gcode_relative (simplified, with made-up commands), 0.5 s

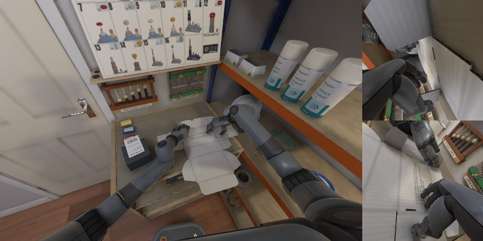R 584 -277 28, 6 -3 -100, 40 92 -1, 55, tips 15 13 124, 28 94 124, 6 75 124, -13 40 67. L 616 -55 54, 93 9 -37, -10 99 -3, 40, tips 17 -18 123, 26 -75 125, 6 -75 124, -13 -40 67. Base. Head -7 47. Camera 122 -5 654, 68 -8 -73, -12 -99 0

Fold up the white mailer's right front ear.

T1 G91 G1 X0.3 Y0.6 Z0.1 A0.0 B0.0 C0.0 S24.6
T1 M100 (thumb) 0.2 1.2 -0.6
T1 M100 (index) 0.0 -6.9 -0.3
T1 M100 (middle) 0.0 4.8 0.6
T1 M100 (ring) -0.4 0.0 -3.9
